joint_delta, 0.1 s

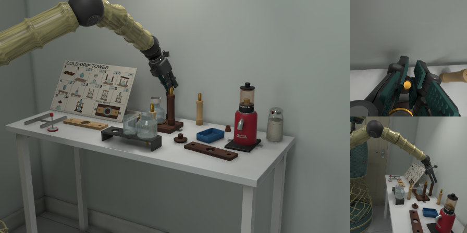R joints 118 10 45 74 107 39 43, 1003 36 162, 52 14 -84, 27 -96 0, 13. Torso joints 510. Camera 122 -1739 631, 43 85 -30, 89 -45 0

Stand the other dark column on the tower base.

R503502503500503504497487
